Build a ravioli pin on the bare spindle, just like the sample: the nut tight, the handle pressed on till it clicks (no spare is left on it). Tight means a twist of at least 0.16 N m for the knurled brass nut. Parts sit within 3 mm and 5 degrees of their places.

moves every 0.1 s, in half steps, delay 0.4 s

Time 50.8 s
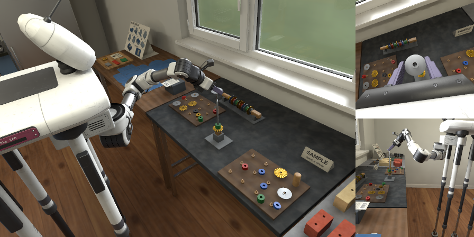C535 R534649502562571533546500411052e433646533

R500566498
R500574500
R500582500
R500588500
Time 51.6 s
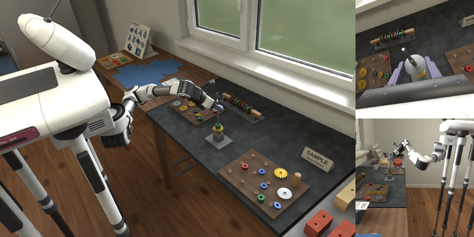C535 R534674502562571533547500411052e428660533

R500540498
R500526500
R500512500
hold
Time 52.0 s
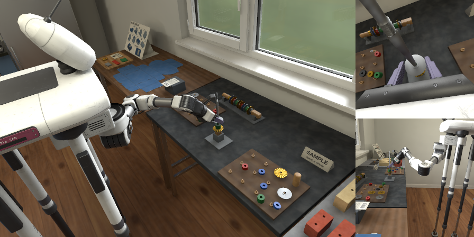C535 R534692502562571533547500412052e424671532

hold
hold
R500500500500500498514
R500500500500500498510
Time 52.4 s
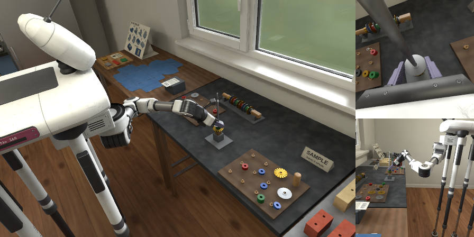C535 R534696502562571533547501412052e423674531

hold
hold
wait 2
R489496495
R471488485
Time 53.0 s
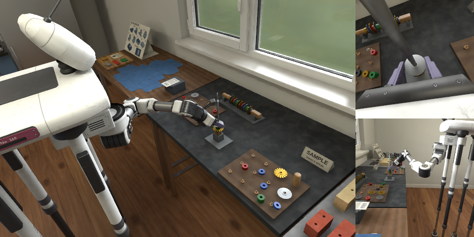C535 R534696502563570533547500412052e423674531

R461480464500502500476
R465474437500504500500
R489480415500506502500
R522490405500510502500
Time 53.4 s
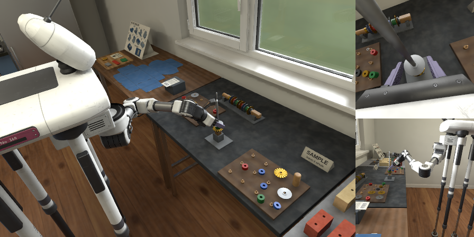C535 R533696501563570533547500411062e423674531

R547498404500510500500
R557498404500510500500
R560494407500512500500
R565488412500512500500
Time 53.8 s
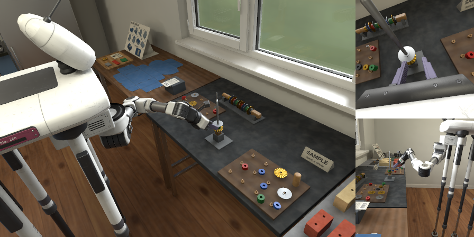C535 R527692489564571531544500410038e426673531

R572482418498510500500
R577478423498510500500
R580474428500510500500
R582474431500510498500
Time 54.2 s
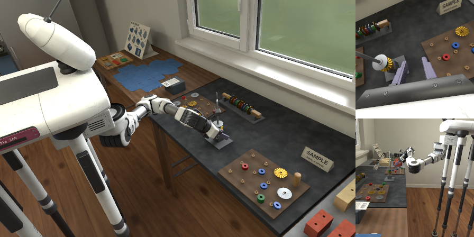C535 R538691469565571526537500407038e451671527

R580482430500510498500
R579496432500510500500
R564526445500508500500
R536568467500506498500
